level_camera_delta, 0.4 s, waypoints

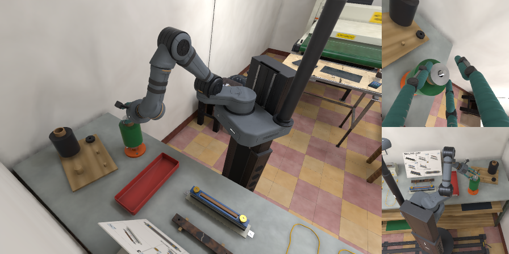R -296 594 759, -57 58 59, -40 -82 41, 63. Base. Camera 847, 2 66 75, 100 -3 0

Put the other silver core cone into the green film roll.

R501502500500500500515 B500500500
